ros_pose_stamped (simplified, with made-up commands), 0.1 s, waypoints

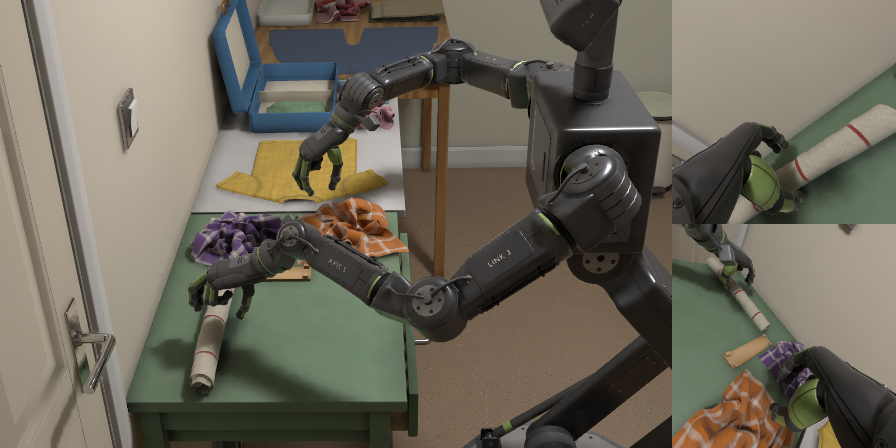R 517 -225 934, 1 0 -100, 94 34 1, 35, tips 15 22 124, 24 71 125, 6 72 125, -10 40 66, -21 39 60. L 695 101 850, 30 1 -95, -95 -1 -30, 64, tips 15 -7 124, 24 -86 125, 6 -87 125, -10 -40 66, -22 -39 60. Base. Camera 398 1498 1828, 4 -87 -50, -100 -3 -3
right_pose: {position: {x: 0.5170, y: -0.2250, z: 0.9339}, orientation: {x: 0.574, y: 0.819, z: 0.002, w: 0.006}}
right_gripper: {position: 0.0346}
right_thumb: {thumb_x: 0.0153, thumb_y: 0.0220, thumb_z: 0.1242}
right_index: {index_x: 0.0236, index_y: 0.0715, index_z: 0.1254}
right_middle: {middle_x: 0.0065, middle_y: 0.0717, middle_z: 0.1253}
right_ring: {ring_x: -0.0098, ring_y: 0.0401, ring_z: 0.0661}
right_little: {little_x: -0.0212, little_y: 0.0389, little_z: 0.0597}
left_pose: {position: {x: 0.6946, y: 0.1006, z: 0.8496}, orientation: {x: -0.701, y: 0.696, z: -0.107, w: 0.111}}
left_gripper: {position: 0.0640}
left_thumb: {thumb_x: 0.0149, thumb_y: -0.0073, thumb_z: 0.1243}
left_index: {index_x: 0.0237, index_y: -0.0857, index_z: 0.1253}
left_middle: {middle_x: 0.0060, middle_y: -0.0869, middle_z: 0.1250}
left_ring: {ring_x: -0.0102, ring_y: -0.0403, ring_z: 0.0659}
left_little: {little_x: -0.0216, little_y: -0.0387, little_z: 0.0598}
base: {forward: 0.0000, left: 0.0000, turn_left: 0.000}

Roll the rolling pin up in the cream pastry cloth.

right_pose: {position: {x: 0.5174, y: -0.2250, z: 0.9343}, orientation: {x: 0.574, y: 0.819, z: 0.002, w: 0.006}}
right_gripper: {position: 0.0345}
right_thumb: {thumb_x: 0.0152, thumb_y: 0.0214, thumb_z: 0.1242}
right_index: {index_x: 0.0244, index_y: 0.0717, index_z: 0.1251}
right_middle: {middle_x: 0.0065, middle_y: 0.0720, middle_z: 0.1252}
right_ring: {ring_x: -0.0099, ring_y: 0.0411, ring_z: 0.0654}
right_little: {little_x: -0.0216, little_y: 0.0398, little_z: 0.0583}
left_pose: {position: {x: 0.7005, y: 0.1004, z: 0.8324}, orientation: {x: -0.701, y: 0.698, z: -0.102, w: 0.107}}
left_gripper: {position: 0.0644}
left_thumb: {thumb_x: 0.0149, thumb_y: -0.0070, thumb_z: 0.1243}
left_index: {index_x: 0.0237, index_y: -0.0851, index_z: 0.1253}
left_middle: {middle_x: 0.0060, middle_y: -0.0867, middle_z: 0.1249}
left_ring: {ring_x: -0.0105, ring_y: -0.0405, ring_z: 0.0667}
left_little: {little_x: -0.0207, little_y: -0.0386, little_z: 0.0601}
base: {forward: -0.0002, left: 0.0006, turn_left: 0.000}
